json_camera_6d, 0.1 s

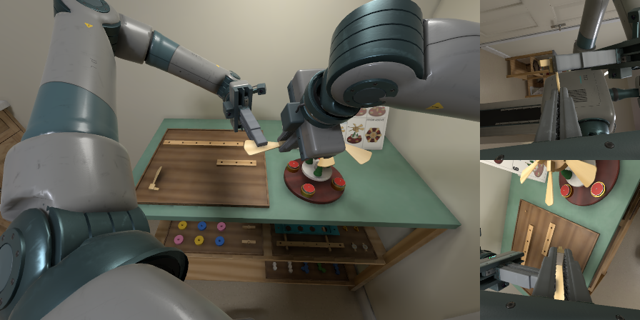R 100 -37 432, -9 22 97, 12 97 -21, 11. L 46 -38 437, 31 73 -61, 2 -65 -76, 2. Base. Head 40 43. Camera 566, 0 -73 -68
{"right": {"position": [0.100, -0.037, 0.432], "rotation": [0.989, -0.100, 0.109, 0.121, 0.970, -0.209], "gripper": 0.011}, "left": {"position": [0.046, -0.038, 0.437], "rotation": [0.949, -0.227, 0.219, 0.022, -0.645, -0.764], "gripper": 0.002}, "base": [0.000, 0.000, 0.000], "head": [0.698, 0.749]}

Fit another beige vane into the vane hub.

{"right": {"position": [0.100, -0.037, 0.432], "rotation": [0.989, -0.097, 0.108, 0.118, 0.971, -0.208], "gripper": 0.000}, "left": {"position": [0.046, -0.037, 0.437], "rotation": [0.949, -0.227, 0.219, 0.022, -0.645, -0.764], "gripper": 0.024}, "base": [0.000, 0.000, 0.000], "head": [0.698, 0.749]}
